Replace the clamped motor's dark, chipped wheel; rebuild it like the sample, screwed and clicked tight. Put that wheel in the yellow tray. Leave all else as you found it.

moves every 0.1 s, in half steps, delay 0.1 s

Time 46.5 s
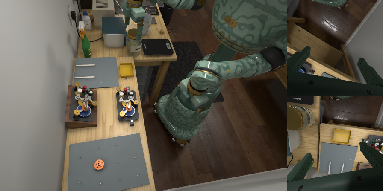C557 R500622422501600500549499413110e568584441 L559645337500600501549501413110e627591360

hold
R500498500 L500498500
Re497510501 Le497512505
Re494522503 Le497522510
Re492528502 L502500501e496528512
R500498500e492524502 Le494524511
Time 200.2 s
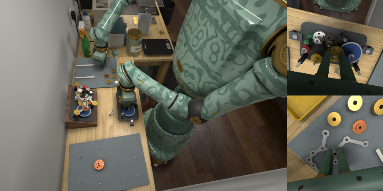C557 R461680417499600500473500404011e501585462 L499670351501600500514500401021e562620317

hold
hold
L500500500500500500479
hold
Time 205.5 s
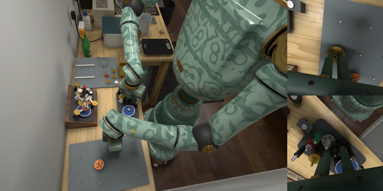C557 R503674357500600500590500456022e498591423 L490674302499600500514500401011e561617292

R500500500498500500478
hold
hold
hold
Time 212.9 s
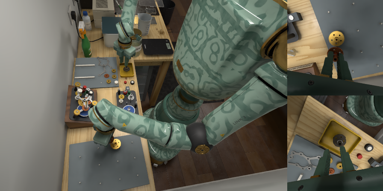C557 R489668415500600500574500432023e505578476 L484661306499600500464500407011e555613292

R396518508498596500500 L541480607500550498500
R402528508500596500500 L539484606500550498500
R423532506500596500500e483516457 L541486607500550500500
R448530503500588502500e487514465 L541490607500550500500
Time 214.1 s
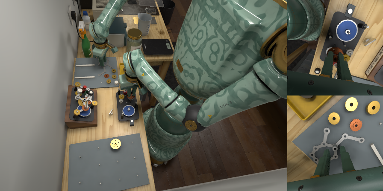C557 R461675417500600500472500404023e500581464 L503660357500600500404500473011e557618309

hold
hold
L502516498
L502534498498500500500
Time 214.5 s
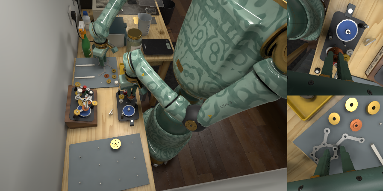C557 R461675417500600500472500404023e500581464 L503660357500600500404500473011e557618309

L502534498
L502524500
L500520500
L500520498
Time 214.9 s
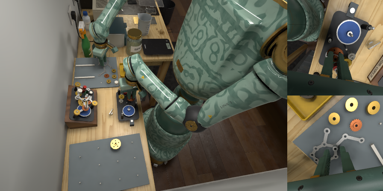C557 R461675417500600500472500404023e500581464 L504666357500600500404500473011e557618309

L500520498
L500520500
L500520500
L500518500
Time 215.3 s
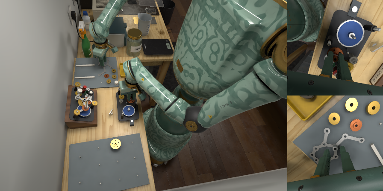C557 R461675417500600500472500404023e500581464 L504671357500600500404500473011e557618308

L500514500
L502508500
hold
L502502500
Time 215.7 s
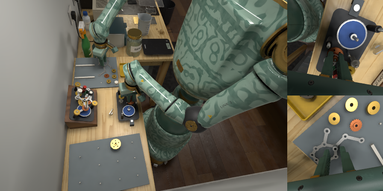C557 R461675417500600500472500404023e500581464 L504674357500600500404500473011e557618308

hold
hold
L500500500
L500498500500500500512
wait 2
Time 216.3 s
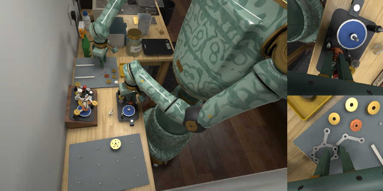C557 R461675417500600500472500404023e500581464 L504674357500600500404500473013e557618308

hold
L502494498
L502464498
L499436496500496500500
L492432472500482500500
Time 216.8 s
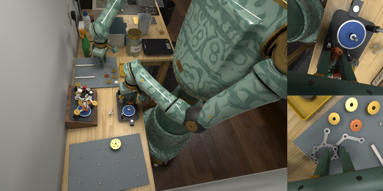C557 R461675417500600500472500404023e500581464 L504671357500600500404500473023e558618308

L485450444500468500500
L481476416500458500500
L478496403500456500500
L477510399500456498500
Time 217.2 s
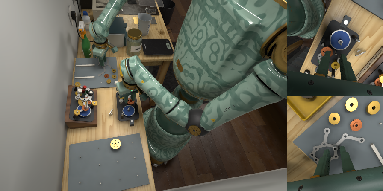C557 R461675417500600500472500404023e500581464 L501660346500600500411500455023e559618304

L475516398500456500500
R500500500 L474518400500456500500
L476522401500458500500
L476524401500458500500
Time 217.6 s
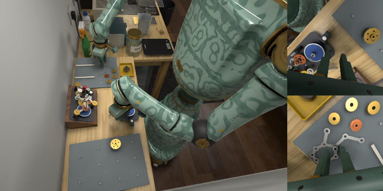C557 R461675417500600500472500404023e500581464 L496663328500600500427500432023e560617295

L477524405500458502500
L480520420500456502500
L486516440500460502500
L493508468498474500500
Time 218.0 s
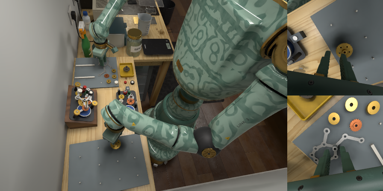C557 R461675417500600500472500404023e500581464 L491668308500600501451501413023e561615288

L498502489
hold
hold
hold
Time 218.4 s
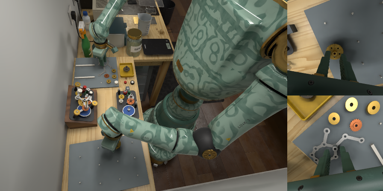C557 R461675417500600500472500404023e500581464 L490670302501600500466500406023e560615288

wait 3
L502506502
L502512502
L502516500
L502514500
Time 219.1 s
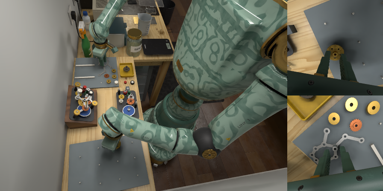C557 R461675417500600500472500404023e500581464 L490671302501600500465500406023e560615288

L502510500
L500506500
L500504500500500502500
hold
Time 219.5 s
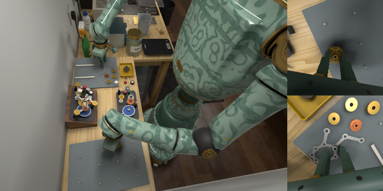C557 R461675417500600500472500404023e500581464 L490674302501600500465500406023e560615288

hold
hold
L500500500500500500477
hold
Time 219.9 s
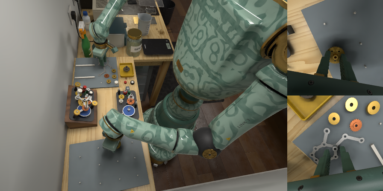C557 R461675417500600500472500404023e500581464 L490674302500600500465500406023e561615288

hold
hold
L500496500
L500490500
L500482500
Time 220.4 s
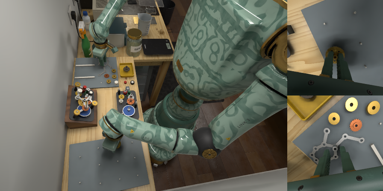C557 R461675417500600500472500404023e500581464 L490674302500600500465500406010e561615288

L502476500
L502478500
L502488498
hold
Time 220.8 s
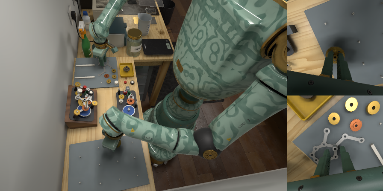C557 R461675417500600500472500404023e500581464 L490670302500600500465500406010e561615288

L500498500
hold
L502488511500496500500
L504470528500490500500
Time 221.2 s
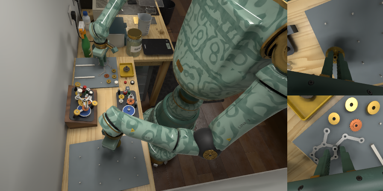C557 R461675417500600500472500404023e500581464 L490669302500600500466500406010e561615288

L510458551502486500500
L515454573500484500500
L518456590500484498500
L518462596500484498500e496516569
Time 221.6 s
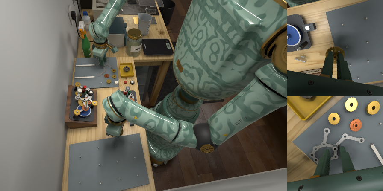C557 R461675417500600500472500404023e500581464 L492661314500600500475500403010e561617293

L518468598500484500500
L519474600500484500500
L519482600500484500500
L519490602500484500500
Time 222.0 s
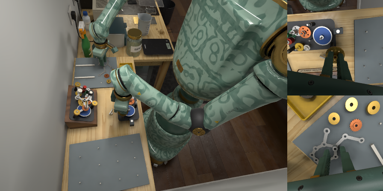C557 R461675417500600500472500404023e500581464 L496654335500600500487500401010e560620307

L516506587500484500500
L511522562502486500500
L507526532502488500500
L504514511
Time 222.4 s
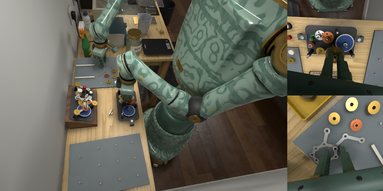C557 R461675417500600500472500404023e500581464 L499657351500600500498500400010e561620319

L502504502
hold
hold
R502508500 L498514498
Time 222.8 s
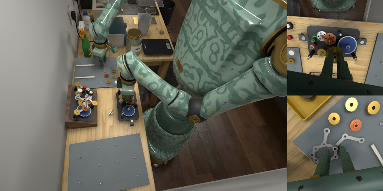C557 R461675417500600500472500404023e500581464 L499658351500600500500500400010e561620319

R502516500 L498530500
R502524500 L500532500
R500524500 L500524500
R502518500 L500520500
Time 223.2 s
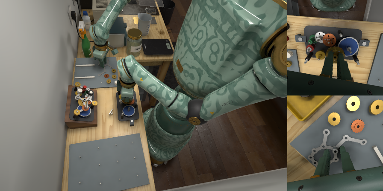C557 R461679417500600500472500404023e500583463 L499663351500600500500500400010e561620317

R500510500 L500520500
L502520500
R500502500500500500477 L500520500
L500520500
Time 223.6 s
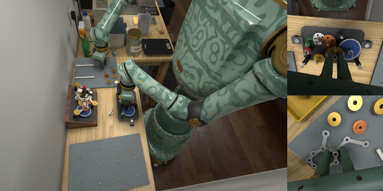C557 R461681417500600500472500404023e500585462 L499667351500600500500500400010e561620315

R502498500 L500518500
R500492500 L500514500
R500486500 L500510502
R500488500
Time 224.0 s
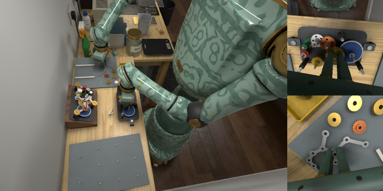C557 R461680417500600500472500404011e500584462 L499671351500600500499500400010e561620314

R500494500
hold
hold
R507476485 L500500502
R517456467 L500498502500500500511
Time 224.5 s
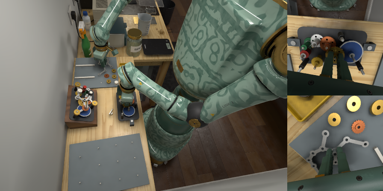C557 R462679417500600500472500404011e500584463 L499671351500600500499500400010e561620314

R533450444
R543456425500500500500 L500496500
R549462414 L502488498
R552466411 L501476494500500500519
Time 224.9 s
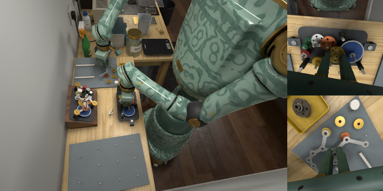C557 R466671408500600500472500404011e498581462 L499671352500600500499500400021e561620314

R552472409 L492460472500498500500
R552476409e480500440 L480450442500494500500e492496480
R552480409e481500435 L471458416500494500500e488492463
R553482407 L466472401500494500500
